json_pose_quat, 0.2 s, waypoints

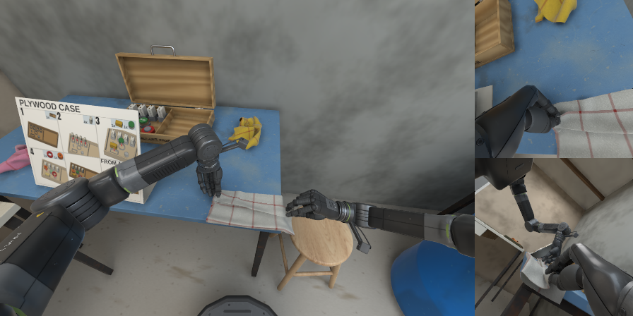R 401 -169 8, 12 86 -50, 7 50 87, 0, tips 15 41 125, 25 49 125, 5 49 126, -10 43 56, -22 42 51. L 465 63 26, -48 -13 -87, -84 -22 50, 0, tips 14 -40 125, 20 -49 125, 3 -47 126, -12 -47 122, -28 -49 109. Base. Head 0 42. Camera 115 -1 560, 69 0 -73, 0 -100 0
{"right": {"position": [0.401, -0.169, 0.008], "rotation": [0.034, 0.058, 0.864, 0.499], "gripper": 0.000, "thumb": [0.015, 0.041, 0.125], "index": [0.025, 0.049, 0.125], "middle": [0.005, 0.049, 0.126], "ring": [-0.010, 0.043, 0.056], "little": [-0.022, 0.042, 0.051]}, "left": {"position": [0.465, 0.063, 0.026], "rotation": [0.206, 0.767, -0.587, -0.157], "gripper": 0.000, "thumb": [0.014, -0.040, 0.125], "index": [0.020, -0.049, 0.125], "middle": [0.003, -0.047, 0.126], "ring": [-0.012, -0.047, 0.122], "little": [-0.028, -0.049, 0.109]}, "base": [0.000, 0.000, 0.000], "head": [-0.001, 0.732]}

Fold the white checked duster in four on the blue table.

{"right": {"position": [0.411, -0.173, 0.009], "thumb": [0.018, 0.064, 0.115], "index": [0.021, 0.039, 0.121], "middle": [0.005, 0.039, 0.120], "ring": [-0.010, 0.042, 0.056], "little": [-0.021, 0.041, 0.052]}, "left": {"position": [0.471, 0.063, 0.024], "rotation": [0.206, 0.767, -0.588, -0.157], "thumb": [0.017, -0.063, 0.116], "index": [0.019, -0.036, 0.121], "middle": [0.004, -0.041, 0.122]}, "head": [-0.002, 0.733]}
